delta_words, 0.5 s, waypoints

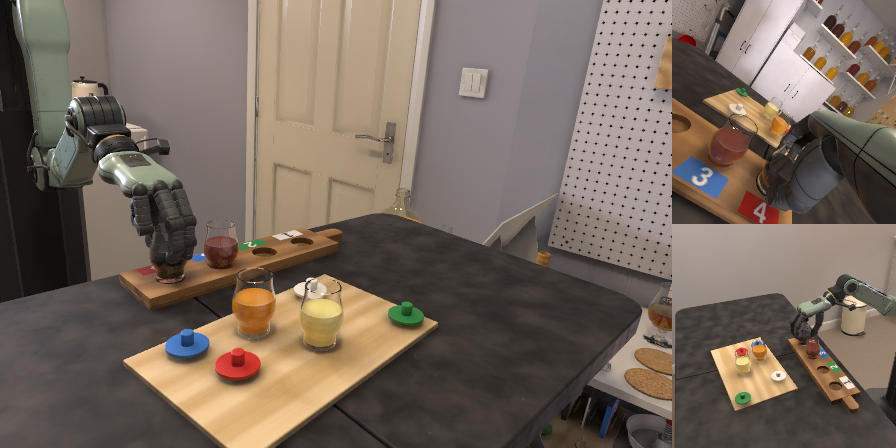R -232 297 691, 25 94 -25, 65 -35 -67, 49, tips 19 18 149, 31 86 150, 8 86 150, -14 52 67. Camera 1293, 2 32 95, 100 -7 0

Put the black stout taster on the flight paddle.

R down 12 close 15t501515498i498493499m500494498r500500500
